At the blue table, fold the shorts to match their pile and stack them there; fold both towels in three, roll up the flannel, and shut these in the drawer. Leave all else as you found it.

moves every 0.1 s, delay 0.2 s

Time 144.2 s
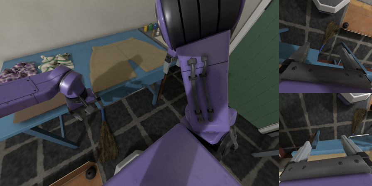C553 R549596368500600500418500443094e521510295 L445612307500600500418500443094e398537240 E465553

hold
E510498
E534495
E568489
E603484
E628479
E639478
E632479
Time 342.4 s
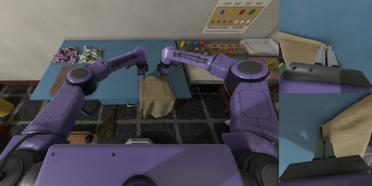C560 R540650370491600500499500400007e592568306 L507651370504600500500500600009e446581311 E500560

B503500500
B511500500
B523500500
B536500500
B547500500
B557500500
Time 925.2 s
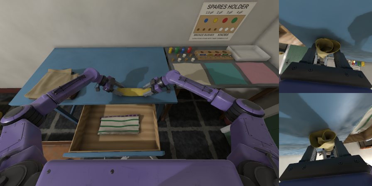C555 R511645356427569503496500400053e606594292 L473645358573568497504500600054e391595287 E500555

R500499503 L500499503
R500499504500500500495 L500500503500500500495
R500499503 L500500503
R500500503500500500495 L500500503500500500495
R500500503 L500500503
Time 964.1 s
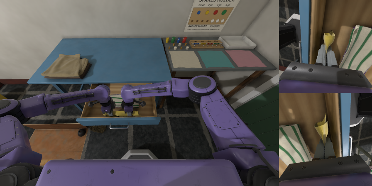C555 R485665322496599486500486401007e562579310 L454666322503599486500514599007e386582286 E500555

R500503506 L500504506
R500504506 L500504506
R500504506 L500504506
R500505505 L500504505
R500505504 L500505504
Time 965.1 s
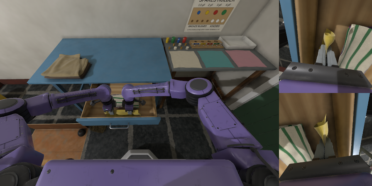C555 R485669326496599486500486401007e561582309 L454669326503599486500514599007e389584288 E500555

R500505504 L500505504
R500505503 L500506503
R500506503 L501506503
R500506503 L500506503
R500506503 L500506503e502507500
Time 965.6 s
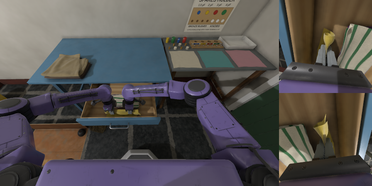C555 R485672328496599486500486401007e560584309 L454672328503599486500514599007e390585289 E500555

R500506503 L500506503
R500506503 L500506503
R500506503e498507499 L500506503
R500505502e499507499 L500505502
R500504501
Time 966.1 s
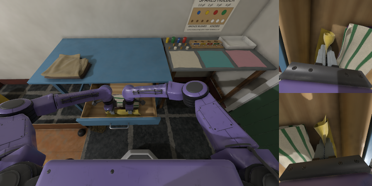C555 R485675329496599486500486401007e559585309 L454675329503599486500514599007e391587289 E500555

L500501501
hold
hold
hold
R501501500500500500503 L500500499500500500505
R501501499500500499511 L500500498499500500511
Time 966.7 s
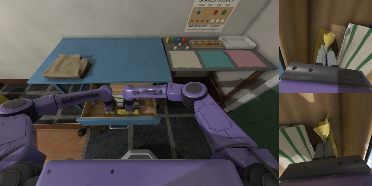C555 R485675330496599486500486401007e558587309 L454675330503599487500513599007e391587290 E500555

hold
R501500498500499499506 L500500498499500500506
L500500498
R501500498501500500506 L500499498500500500506
R500500498 L500499498501500500500
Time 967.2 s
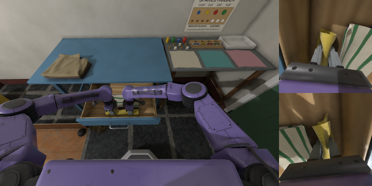C555 R485676329497599486500486401024e558587308 L454675329503599486500514599024e391587290 E500555

R500499498501500500506 L500499498501500500506
R500499498 L500500497
R500499498500500500506 L500500497500500500506
R500500497
R500500497500500500506 L500499498501500500506
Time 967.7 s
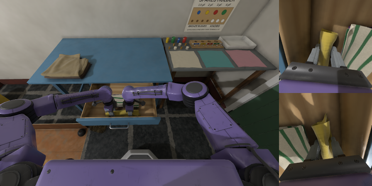C555 R486675329497599487500487401042e559586309 L454675328503599486500514599042e391587289 E500555

L500499498
R500499498501500500506 L500499497501500500506
R500499498
R500499498 L500500498
R500500498
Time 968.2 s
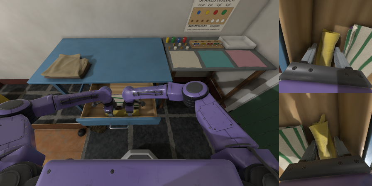C555 R486675328497599487500487401054e559586309 L454675327503599487500513599054e390587289 E500555

hold
hold
R500499500 L500499500
R500495500 L500494500
R500489501 L500489501
R500485501 L500486501
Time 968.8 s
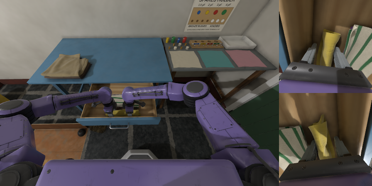C555 R486675327497599488500488401054e559585309 L454675327503599487500513599054e390587288 E500555

R500484501 L501485501
R500485501 L501484501
R500485501e504494501 L500484501
R500484502 L500484501
R500484501 L500485501
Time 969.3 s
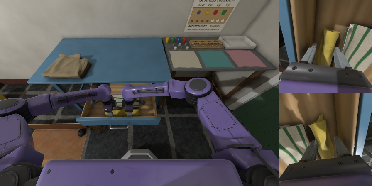C555 R485669327497599488500488401054e560582309 L454669327503599487500513599054e389584288 E500555

R500484501 L500485501
R501484501 L499484501
R503480501501500500500 L497480500501500500500
R506476500 L495475500e492493492
R507472499502500500500e514483501 L493472500502500500500e490490490
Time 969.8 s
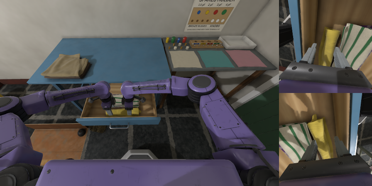C555 R486662328497599488500488401054e561578310 L454662328503599487500513599054e388581288 E500555

R509471499502500500500 L491471499502500500500e490491489
R508471499 L491471499
R508472500502500500500 L492472500501500500500
R505480500 L495481500501500500500
R503490500 L498490500
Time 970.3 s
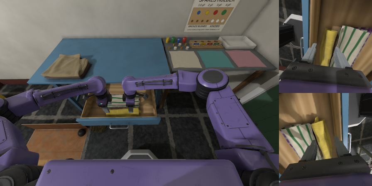C555 R489651328497600491500491400054e567571310 L451651328504599490500510600054e384577284 E500555

hold
hold
hold
R507501500500500507500 L493501501501500493500
R515502501501500514500e542514495 L486502501502500486500
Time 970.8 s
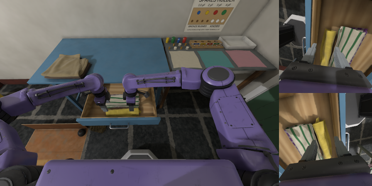C555 R490647328497600492500492400054e568568310 L450647328504600491500509600054e383575282 E500555

R521502503502501520500 L479503502503499480500
R522502503503501521500 L478502502503499479500
R522501503503501522500 L478501503503499479500
R522502502502501522500 L477501503503499479500
R522501503502501522500 L478501503503499479500
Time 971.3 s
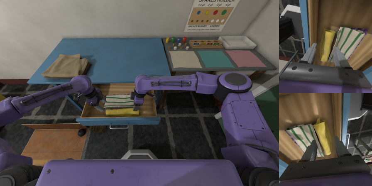C555 R496648329475597494501494400054e584572307 L443648328525597494501506600054e376576272 E500555

R522501503502501521500e549524469 L478501503503499479500
R522500503503501521500 L478501502503499479500
R521501502502501520500 L478500503503499480500
R516500502502501514500 L484500502503499486500
hold
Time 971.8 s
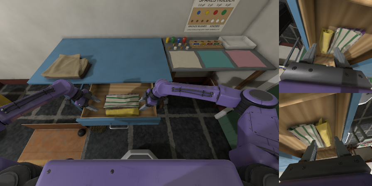C555 R505648330446584498501499400054e606581295 L434648330554584498501502600054e371577259 E500555

hold
R500501500
hold
hold
hold
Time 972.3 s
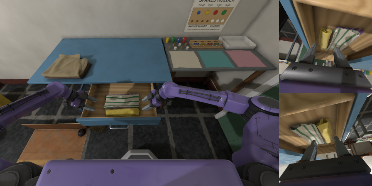C555 R509648330439579500500500400054e613585289 L431648330562579500500500600054e370577255 E500555

R492497491504500496497 L495494501500500502500
R484494482508501492496 L490488503500500505503
R477491473511502488500e486486515 L486482504500500507500
R476490471512502487497 L485481503500500507500
R476490472512502487500 L486481503500500507500
R476489473512502487497 L486481503500500507500
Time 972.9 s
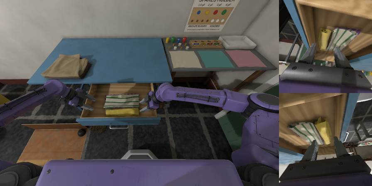C555 R504647326444583506500507400050e611581292 L428645331558581500500500600057e369576255 E500555

R477490473511502487500 L486482504500500508500
R476491473511502487497 L485482503500500508505
R475498477511503487500e447488525 L485483504502500508500
R474506481512505487497e438491524 L485485504504500509504
R473512485512506487500e432496520 L484487505506499509500
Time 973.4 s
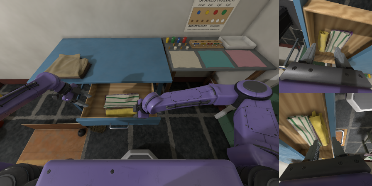C555 R494643314462590522500524403041e597574302 L422637332549587500500500600061e369574253 E500555

R473515486512506487497 L484488505507499510500
R472514487512506487500 L483487506507499510500
R473514486512506487497 L484487506507500510505
R473513486512506487500 L484487506507499509500
R474514487511506487497e428502489 L485488505507499509500
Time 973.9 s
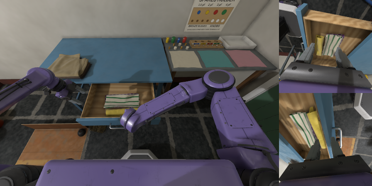C555 R483647307482590540499540408035e569571310 L415631334537593508499491600065e369573250 E500555

R479519491508504491500 L489491503
R486525496504502495497 L494495501503500504500
R492530501
R494530503500500500497e491520496
R496521502
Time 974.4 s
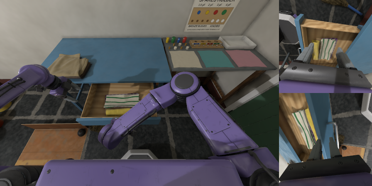C555 R473654303500585553500553415026e542572307 L410626336526595516500483599070e369572248 E500555

R497510500500500501497
hold
R500500500500500500497
hold
R500500500500500500497
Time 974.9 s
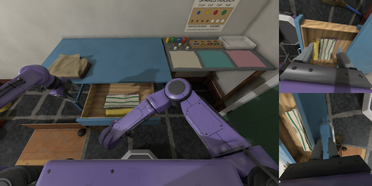C555 R471663303500585553500553415020e539578306 L410627336526595517500483598070e368572248 E500555

hold
R500500499500500500497
hold
R501500500500500500497
hold
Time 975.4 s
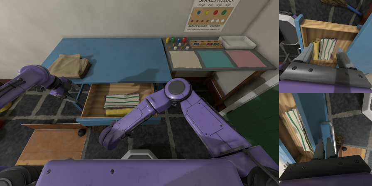C555 R471663303500585553500553415011e539578306 L410627336526595517500483598070e368572248 E500555

R500500501500500500495
R500500503
R500500506
R500500508
R500500509
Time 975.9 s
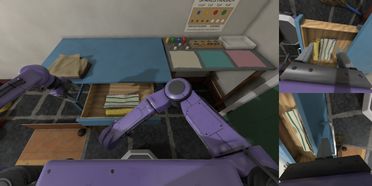C555 R471663303500585553500553415000e539578306 L410627336526595517500483598070e368572248 E500555

R500501509
R500501509
R500501513
R500501518501500500500e507504502
R500501524502500500500
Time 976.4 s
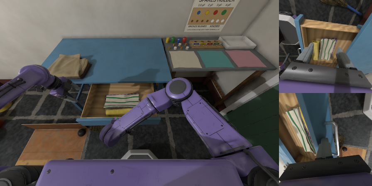C555 R471663306500585553500553415000e540578306 L410627336526595517500482598070e368572248 E500555

R500502525503501501500
R500502525504501501500
R500502525
R500502527504500500500
R500502531504500500500e504502501
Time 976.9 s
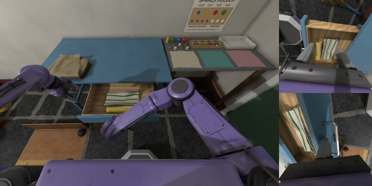C555 R471663312499584554501554416000e542579307 L410627337526595517500482598070e368572248 E500555

R500502532505501500500e505504501
R500502533505501500500
R500502532
R500502533504500500500
R500502532504501500500
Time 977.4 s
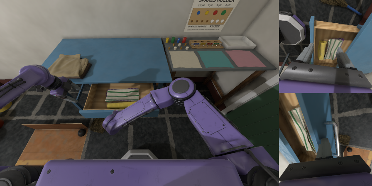C555 R471663322499582558500558418000e543579308 L410627337526595517500482598070e368572248 E500555

R500501533505501500500
R500501532505501500500e502504500
R500501533505500500500
R501501532505500500500
R501501532
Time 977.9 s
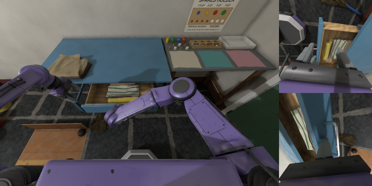C555 R470663333499579561500561421000e544579308 L410626337526595517500482598070e368572248 E500555

R501501532504501500500
R501501532505501500500
R501501532505501500500e499506499
R501501531506501500500
R501501530505501500500
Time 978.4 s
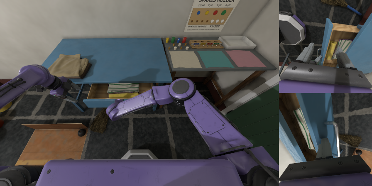C555 R471663343499576565501565424000e544580308 L410626337526595517500482598070e368572248 E500555

R501501530506500500500
R501501530506500500500
R501501530506501500500
R501501530506501500500
R501501530505501500500e496508497
